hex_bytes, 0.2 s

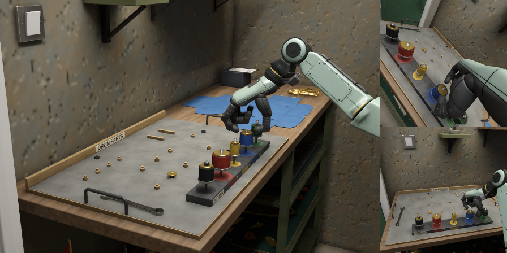R 164 425 1241, 0 100 0, -99 0 12, 23, tips 22 27 129, 22 85 131, 8 52 89, -13 48 79. Base. Camera 514, 0 31 95, 100 -1 0

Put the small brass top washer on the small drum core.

81F82D76A800800800CED80280F7FA8007F3800800800800800800800800800800
